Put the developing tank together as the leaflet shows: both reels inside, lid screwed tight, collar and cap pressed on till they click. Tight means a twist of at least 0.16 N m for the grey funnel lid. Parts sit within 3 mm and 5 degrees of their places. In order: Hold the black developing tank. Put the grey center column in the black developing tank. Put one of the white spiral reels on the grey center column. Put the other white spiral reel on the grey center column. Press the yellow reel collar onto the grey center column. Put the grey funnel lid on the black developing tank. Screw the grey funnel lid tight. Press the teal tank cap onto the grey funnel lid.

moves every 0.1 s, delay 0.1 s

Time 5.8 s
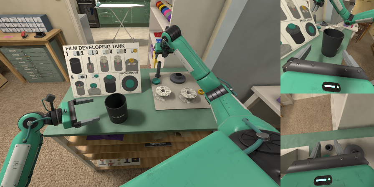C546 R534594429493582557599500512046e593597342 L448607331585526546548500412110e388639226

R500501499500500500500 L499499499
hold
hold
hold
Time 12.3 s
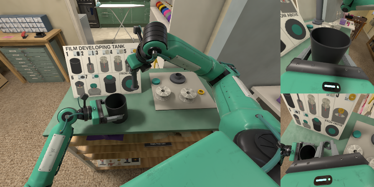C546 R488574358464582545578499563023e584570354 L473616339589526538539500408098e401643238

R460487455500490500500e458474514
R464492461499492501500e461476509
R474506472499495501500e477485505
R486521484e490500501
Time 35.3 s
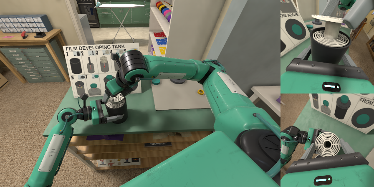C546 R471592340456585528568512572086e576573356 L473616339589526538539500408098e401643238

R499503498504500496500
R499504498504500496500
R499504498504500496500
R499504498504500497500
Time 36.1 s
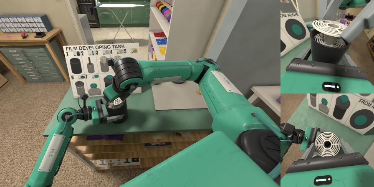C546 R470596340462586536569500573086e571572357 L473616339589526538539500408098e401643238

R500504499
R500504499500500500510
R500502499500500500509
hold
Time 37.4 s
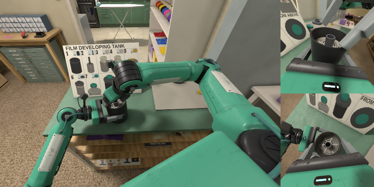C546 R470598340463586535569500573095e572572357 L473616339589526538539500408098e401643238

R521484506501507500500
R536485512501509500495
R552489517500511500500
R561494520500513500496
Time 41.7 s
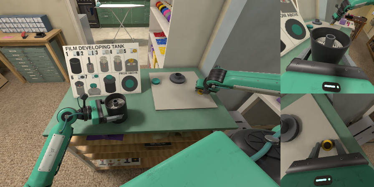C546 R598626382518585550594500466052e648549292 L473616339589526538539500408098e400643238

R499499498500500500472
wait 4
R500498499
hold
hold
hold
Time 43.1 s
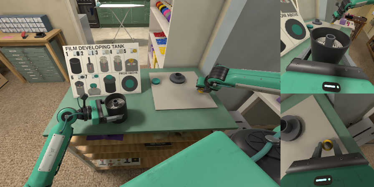C546 R596619382515585551596500471036e649548289 L473616339589526538539500408098e400643238

R452469484500486500500
R443475481500486500500
R440481480500486500500
R439485479500485500500
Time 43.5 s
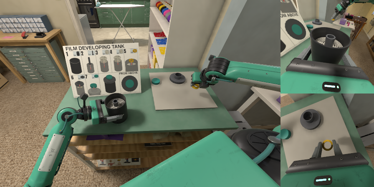C546 R579609376507585553599500488036e648549292 L473616339589526538539500408098e400643238

R438486479500484500500
R438486479500484501500
R438486479500483501500
R438486478500482500500e471518547
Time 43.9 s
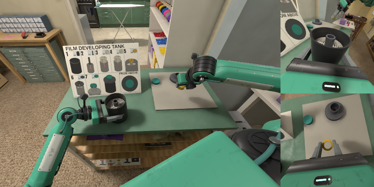C546 R553603368495585553599500510036e642556307 L473616339589526538539500408098e400643238

R437487478500482500500
R437486479500483500500
R438487478500483500500
R439487477500483500500
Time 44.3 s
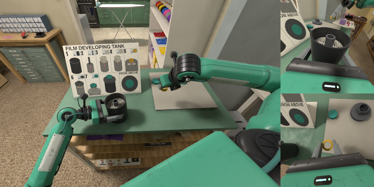C546 R524597359480585549593500538036e623565332 L473616339589526538539500408098e400643238

R438487477500484500500
R438487478500485500500e440505541
R438486478500485500500e436501536
R439488477500487501500e436501531
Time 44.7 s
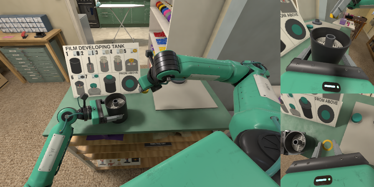C546 R501593351471585544583500556036e604568345 L473616339589526538539500408098e401643238

R442491477500489501500e436502525
R448495480500490500500e442501518
R457501484500491500500e455502511
R473506489501494501500
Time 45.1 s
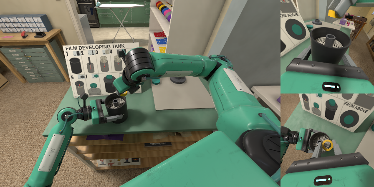C546 R477589342464585538572500569036e578568356 L473616339589526538539500408098e401643238

R488509494
R497506498
R499502498
hold
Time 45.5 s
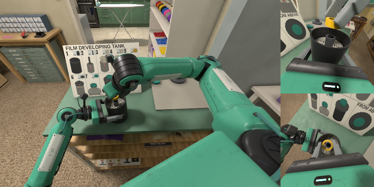C546 R470592340461585537569500573036e571570358 L473616339589526538539500408098e401643238

R500499499
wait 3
R501499500
hold
hold
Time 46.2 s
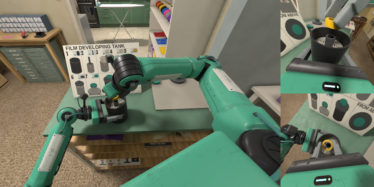C546 R470592340461585537569500573036e571570358 L473616339589526538539500408098e401643238

hold
R499506499
R499512499
R500512499
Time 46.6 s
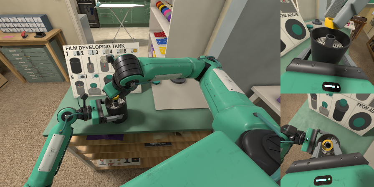C546 R470593340461585537569500573036e571570358 L473616339589526538539500408098e401643238

R501508498
R500504498
hold
hold
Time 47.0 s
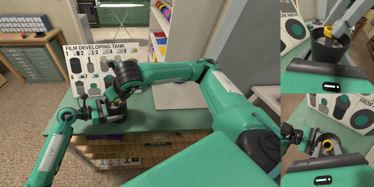C546 R470597340461585537569500573036e572573357 L473616339589526538539500408098e401643238

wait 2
R501499499498500501500
R501500500496500503500
R501501500494500505500
R501501501493500507500
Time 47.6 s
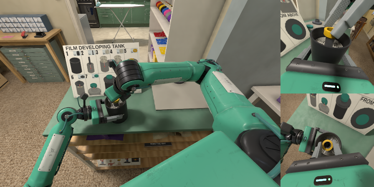C546 R470597340460585534569503573036e574574357 L473616339589526538539500408098e401643238

R501501500494500507500
R501502500496500504500
R500502498498500502500
R498500497
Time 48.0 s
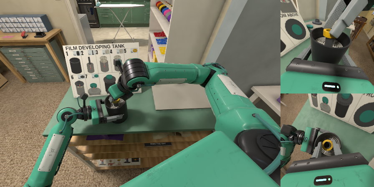C546 R470598341453584527568515572036e580577354 L473616339589526538539500408098e401643238

R498500496501500499500
R499501498504500497500
R500503499505500495500
R500504499506500495500
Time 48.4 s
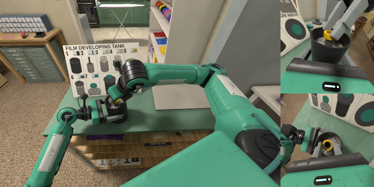C546 R470599340454584529568513572036e578577355 L473616339589526538539500408098e401643238

R500504499506500495500
R500504499505500495500
R500503499504500496500
R500504498
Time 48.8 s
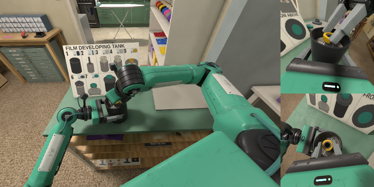C546 R470601340460585535569502573036e574576356 L473616339589526538539500408098e401643238

R500505498
R500505499
R500504499
R500504499
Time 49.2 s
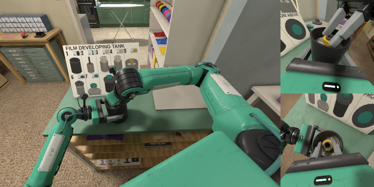C546 R470604340461585537569500573036e573577356 L473616339589526538539500408098e401643238

R500504499
R500505499
R500505499
R500499499
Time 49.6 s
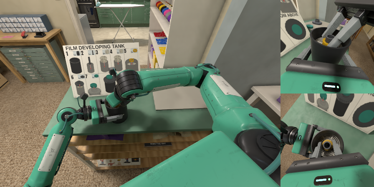C546 R470605340461585537569500573036e573578356 L473616339589526538539500408098e401643238

hold
hold
hold
hold
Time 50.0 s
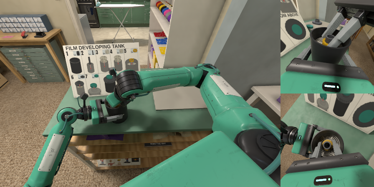C546 R470605340461585537569500573036e573578356 L473616339589526538539500408098e401643238

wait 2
R500501499
R500503499
R500506499
R500508499
R500510499
R500512499
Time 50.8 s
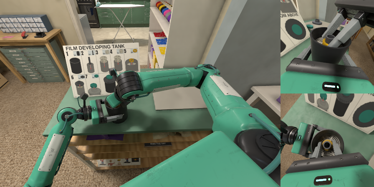C546 R470606340461584537569500573036e573579356 L473616339589526538539500408098e401643239

R500513499
R500500499499500499500 L500500500
hold
R499500500
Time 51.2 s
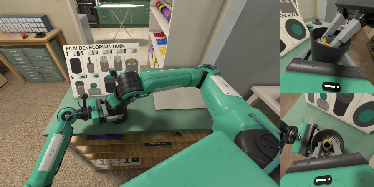C546 R470606340461584537569500573036e573579356 L473616339589526538539500408098e401643239

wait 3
R500498499
R500496499
L500500499
hold
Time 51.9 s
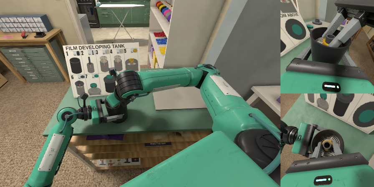C546 R470605340461585537569500573036e573579356 L473616339589526538539500408098e401643238

hold
R500499499
R500500499500500500510
R501501499500500500507
hold
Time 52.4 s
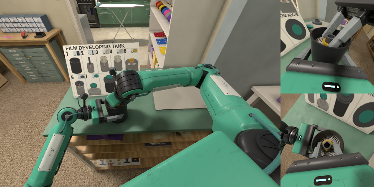C546 R470605340461585537569500573046e573578356 L473616339589526538539500408098e401643238

hold
hold
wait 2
R500493499
R500485499500499499500
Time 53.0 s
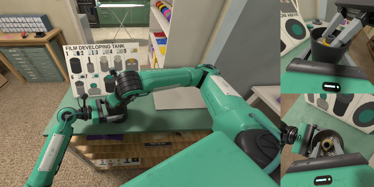C546 R470605340461585537569500573043e573578356 L473616339589526538539500408098e401643238

R502474500500498498500
R507469504499496497504
R521473516499492496500
R536481528499489495500
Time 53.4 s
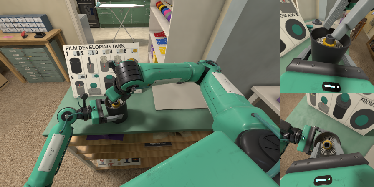C546 R471596341462586535566499575047e573573357 L473616339589526538539500408098e401643238

R547489536499486494500
R551494539499484492505e559488478
R553498540499483491500e555489475
R553499540499481490503
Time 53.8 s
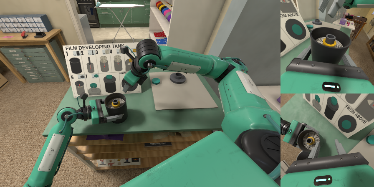C546 R489591355464590526551495586052e596567350 L473616339589526538539500408098e400643238

R553502540499480490500
R553505540498479489503
R553507540498479489500
R553508540499479489500
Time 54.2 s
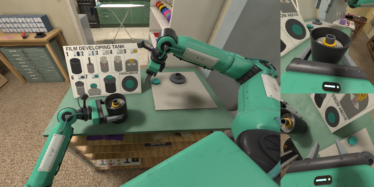C546 R514593374473595513519492598058e615565339 L473617339589526538539500408098e400643238

R553510540499480489500
R552511539499480490505
R552513540499481490500
R552515540500482490500
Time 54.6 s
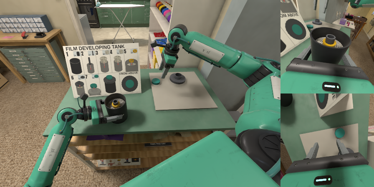C546 R534597389482598505493493600063e618565336 L473616339589526538539500408098e400643238

R552518540500483491500
R550519539500485492505
R546522536499487492500e494500505
R538525531500489493500
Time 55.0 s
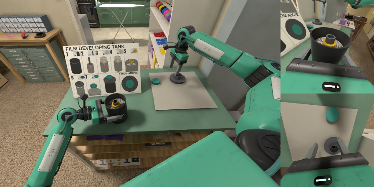C546 R556604406493600501469497595068e618566336 L473616339589526538539500408098e400643238

R525524521501493496500
R513522511501497498500
R504513504
R500505500
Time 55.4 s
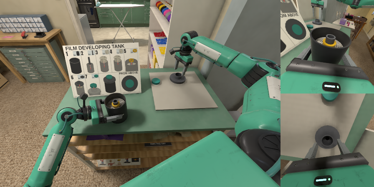C546 R568615416499600499458500591068e617567337 L473616339589526538539500408098e400643238

hold
hold
hold
hold
hold
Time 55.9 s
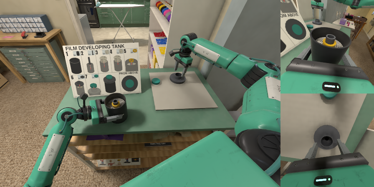C546 R568616416500600500458500591068e617567337 L473616339589526538539500408098e400643238

R499498498
hold
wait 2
R499505499
R499512499500500500497
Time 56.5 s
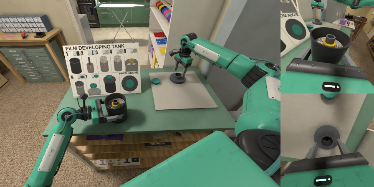C546 R568616416500600500458500591068e617567337 L473616339589526538539500408098e400643238

R500516498
R500514498
R500508498
hold
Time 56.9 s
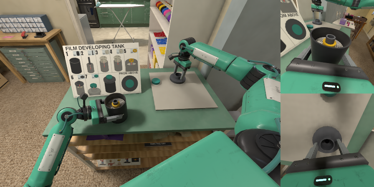C546 R568622415500600500458500591065e617569337 L473616339589526538539500408098e400643238

hold
R500499499500500500471
hold
hold
hold
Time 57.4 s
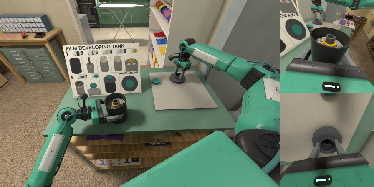C546 R568622416500600500458500591049e617569337 L473616339589526538539500408098e400643238

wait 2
R499492499500499500500
R497484497500496500500
R491473493500490500500
R484465486500484499500
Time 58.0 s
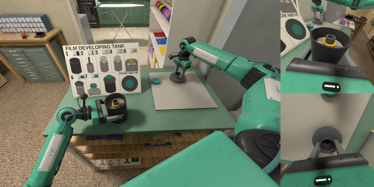C546 R568620415500600500456500590049e617568337 L473616339589526538539500408098e400643238

R471463476500479499500
R460466467500476500500
R453473461500476500500
R450479459500477500500
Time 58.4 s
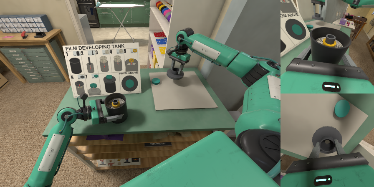C546 R554605405500600500430500571049e616564338 L473616339589526538539500408098e400643238

R448483458499476500500
R448484458499473501500e481497514
R448485458499472501500e479495515
R448485458500471500500e472498518
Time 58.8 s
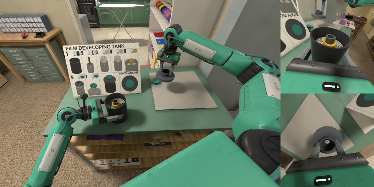C546 R536599390500600500411500546049e611564341 L473616339589526538539500408098e400643238

R448485458500471500500e469498519
R448485458500471500500e467489519
R448485458499472500500e465481519
R448485458499473500500e461477518 Le500500501
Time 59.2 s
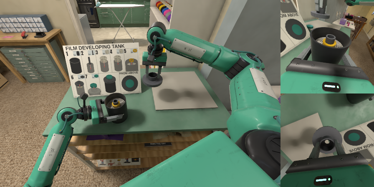C546 R514593373500600501400500506049e600561349 L473616339589526538539500408098e401643238

R448485458500474500500e457480517
R449485458500475500500e454477515 Le500500501
R449486458500478500500e450478513
R449487459499481501500e448485511
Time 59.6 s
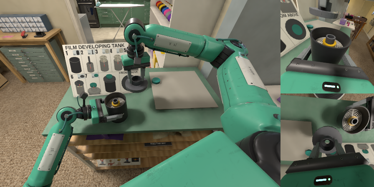C546 R490586354501600500407501464049e577549357 L473616339589526538539500408098e401642238

R455494463499484501500e450495508
R463500469500485500500e457498505
R476506479500490500500
R488509489500495501500
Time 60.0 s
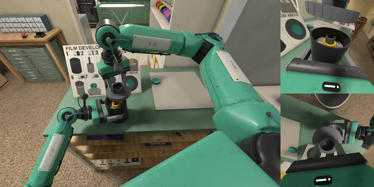C546 R473585340501600500418501443049e560547359 L473616339589526538539500408098e401643238

R497507497
R500502499
hold
hold
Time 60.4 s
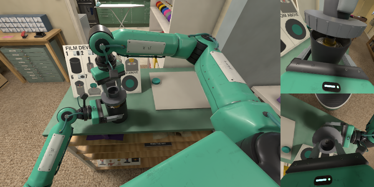C546 R471587339500600500419500442049e559548359 L473616339589526538539500408098e401643238

R500504499
R500509499
R501509499
R500506499
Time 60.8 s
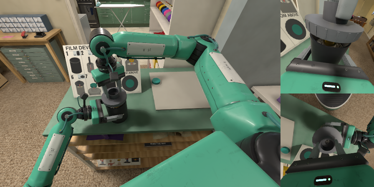C546 R471589339500600500419500442049e559549359 L473616339589526538539500408098e401643238

R500503499
hold
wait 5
R501500499
hold
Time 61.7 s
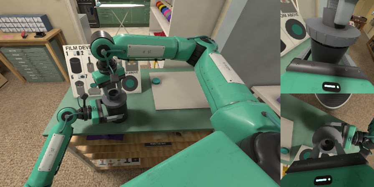C546 R471591339500600500419500442049e559551360 L473616339589526538539500408098e401643238

hold
hold
R500500498501500499500
R499502498502500497500
R498503497502500497500
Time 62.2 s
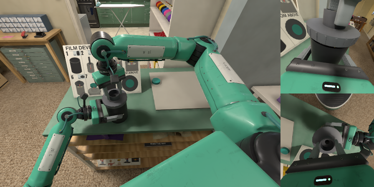C546 R471591339501600501419501442049e559551360 L473616339589526538539500408098e401643238

R498503498502500497500
R500503498
R501502499
R502501500
